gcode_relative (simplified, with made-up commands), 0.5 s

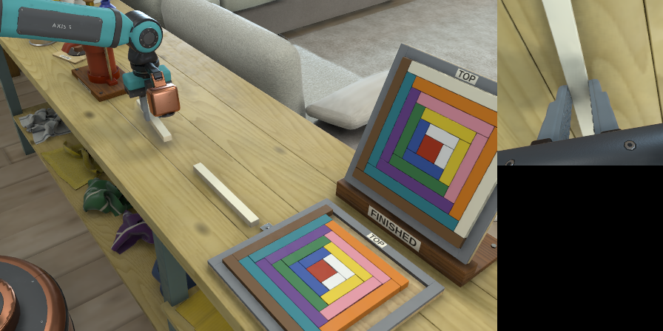R 643 79 38, 0 0 -100, 100 0 0, 20. Base. Camera 329 -1047 719, 37 71 -60, 88 -47 -1

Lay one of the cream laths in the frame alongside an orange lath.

G91 G1 X12.1 Y-86.8 Z31.2 A0.1 B0.0 C12.2 S0.3
